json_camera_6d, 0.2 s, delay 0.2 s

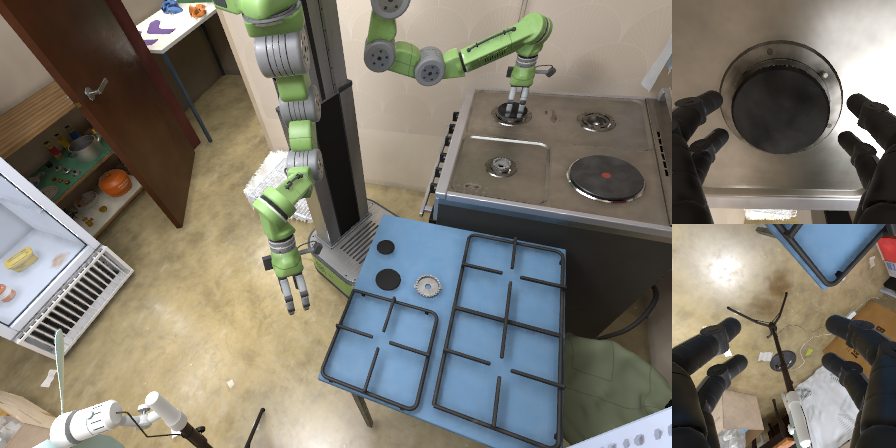R -104 183 880, 12 87 48, 32 42 -85, 69, tips 18 -43 147, 18 42 147, -18 42 147, -18 -42 147. L 629 -418 1227, 17 62 76, -38 76 -53, 102, tips 19 59 147, 18 -59 147, -18 -59 147, -18 59 147. Base. Camera 1659, -16 -62 -76
{"right": {"position": [-0.104, 0.183, 0.880], "rotation": [0.941, -0.252, 0.227, 0.318, 0.425, -0.848], "gripper": 0.069, "thumb": [0.018, -0.043, 0.147], "index": [0.018, 0.042, 0.147], "middle": [-0.018, 0.042, 0.147], "ring": [-0.018, -0.042, 0.147]}, "left": {"position": [0.629, -0.418, 1.227], "rotation": [0.909, 0.196, -0.367, -0.377, 0.759, -0.530], "gripper": 0.102, "thumb": [0.019, 0.059, 0.147], "index": [0.018, -0.059, 0.147], "middle": [-0.018, -0.059, 0.147], "ring": [-0.018, 0.059, 0.147]}, "base": [0.000, 0.000, 0.000]}

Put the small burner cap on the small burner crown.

{"right": {"position": [-0.105, 0.183, 0.880], "rotation": [0.941, -0.253, 0.227, 0.318, 0.424, -0.848], "gripper": 0.070, "thumb": [0.018, -0.043, 0.146], "index": [0.018, 0.043, 0.147], "middle": [-0.018, 0.043, 0.147], "ring": [-0.018, -0.043, 0.147]}, "left": {"position": [0.633, -0.374, 1.151], "rotation": [0.812, 0.201, -0.547, -0.488, 0.749, -0.449], "gripper": 0.072, "thumb": [0.019, 0.046, 0.147], "index": [0.018, -0.040, 0.147], "middle": [-0.018, -0.040, 0.147], "ring": [-0.018, 0.040, 0.147]}, "base": [0.000, 0.000, 0.000]}
